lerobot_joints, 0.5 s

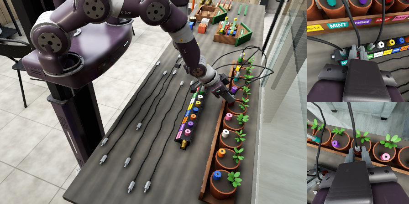R joints -30 58 27 66 16 -16 -11, 602 103 133, 64 28 -71, 41 -91 1, 25. L joints 24 33 77 64 -50 -42 7, 471 248 72, 66 -27 -70, -36 -93 1, 13. Torso joints 886. Base. Camera 558 -637 742, -27 67 -69, 93 37 0
{"right_j1.pos": -29.9, "right_j2.pos": 57.9, "right_j3.pos": 26.7, "right_j4.pos": 66.5, "right_j5.pos": 15.7, "right_j6.pos": -16.4, "right_j7.pos": -11.3, "right_grip.pos": 26, "left_j1.pos": 24.2, "left_j2.pos": 33.1, "left_j3.pos": 76.9, "left_j4.pos": 64.3, "left_j5.pos": -50.3, "left_j6.pos": -41.9, "left_j7.pos": 6.5, "left_grip.pos": 13, "t1.pos": 885.8, "forward.pos": 0.0, "left.pos": 0.0, "turn_left.pos": 0.0}

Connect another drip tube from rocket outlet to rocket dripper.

{"right_j1.pos": -29.8, "right_j2.pos": 58.4, "right_j3.pos": 26.4, "right_j4.pos": 66.0, "right_j5.pos": 15.9, "right_j6.pos": -16.0, "right_j7.pos": -11.6, "right_grip.pos": 26, "left_j1.pos": 24.4, "left_j2.pos": 35.2, "left_j3.pos": 76.4, "left_j4.pos": 62.7, "left_j5.pos": -50.3, "left_j6.pos": -42.3, "left_j7.pos": 6.3, "left_grip.pos": 0, "t1.pos": 885.8, "forward.pos": 0.0, "left.pos": 0.1, "turn_left.pos": 0.0}
